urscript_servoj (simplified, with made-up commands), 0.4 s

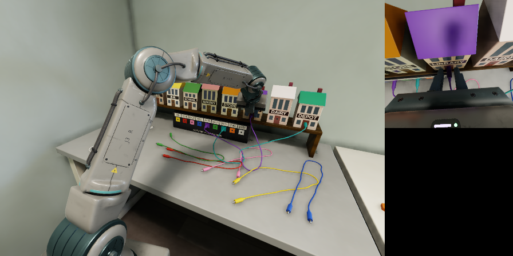R joints 13 30 -35 78 47 46 -49, 647 -359 162, 63 -16 -76, -25 -97 0, 24. Torso joints 310. Base. Camera -113 -253 430, 88 19 -43, 21 -98 1
servoj([0.2296, 0.5235, -0.6096, 1.3587, 0.8172, 0.8081, -0.8525])
rq_move(200)
set_torso([0.310])
set_base([0.000, 0.000, 0.0000])

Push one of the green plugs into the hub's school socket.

servoj([0.2424, 0.5072, -0.6004, 1.3625, 0.8175, 0.8296, -0.8812])
set_base([0.000, 0.000, 0.0002])
